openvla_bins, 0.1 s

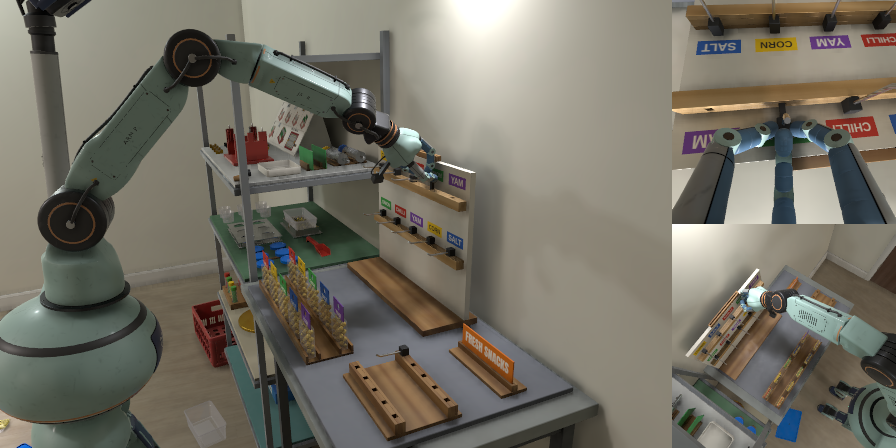R 226 -122 1211, 71 46 53, -6 -72 70, 11, tips 0 -16 146, 13 8 147, 8 -5 130. Base. Camera 636, -4 -95 -31

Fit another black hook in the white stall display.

128 130 128 128 128 128 0 128 128 128 128 128 128 128 128 128 128 128 128
